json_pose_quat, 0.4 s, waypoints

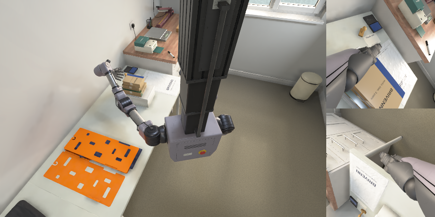R 544 -160 169, 74 66 13, 29 -14 -95, 29, tips 55 104 74, 30 143 97, 5 153 102, -20 145 98, -44 122 85. L 670 367 314, -8 -93 -35, -78 -17 61, 29, tips 55 -104 74, 30 -143 97, 5 -153 102, -20 -145 98, -44 -121 86. Base. Camera -548 219 1259, 64 -7 -76, -16 -99 -4
{"right": {"position": [0.544, -0.160, 0.169], "rotation": [0.631, -0.636, 0.179, -0.406], "gripper": 0.029, "thumb": [0.055, 0.104, 0.074], "index": [0.030, 0.143, 0.097], "middle": [0.005, 0.153, 0.102], "ring": [-0.020, 0.145, 0.098], "little": [-0.044, 0.122, 0.085]}, "left": {"position": [0.670, 0.367, 0.314], "rotation": [0.526, 0.732, -0.374, 0.216], "gripper": 0.029, "thumb": [0.055, -0.104, 0.074], "index": [0.030, -0.143, 0.097], "middle": [0.005, -0.153, 0.102], "ring": [-0.020, -0.145, 0.098], "little": [-0.044, -0.121, 0.086]}, "base": [0.000, 0.000, 0.000]}

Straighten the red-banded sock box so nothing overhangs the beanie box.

{"left": {"position": [0.684, 0.360, 0.351], "rotation": [0.525, 0.733, -0.374, 0.216], "index": [0.030, -0.142, 0.098], "ring": [-0.020, -0.144, 0.098], "little": [-0.044, -0.123, 0.084]}}
